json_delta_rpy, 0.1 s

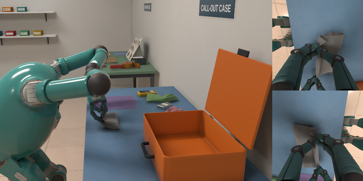R 365 -106 858, 13 -1 -99, -99 0 -13, 0, tips 0 -5 146, 12 5 147, -12 5 147. L 367 36 858, 13 -1 -99, 99 1 13, 0, tips 0 5 146, 12 -6 147, -12 -6 147. Base. Camera 346 -1591 1419, 13 95 -27, 99 -14 -1

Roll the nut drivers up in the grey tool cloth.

{"right": {"position": {"x": -1.5, "y": 0.3, "z": -4.4}, "rotation": {"roll": 0.0, "pitch": -0.2, "yaw": 0.0}}, "left": {"position": {"x": -1.7, "y": 0.2, "z": -4.4}, "rotation": {"roll": 0.0, "pitch": -0.3, "yaw": 0.0}}}
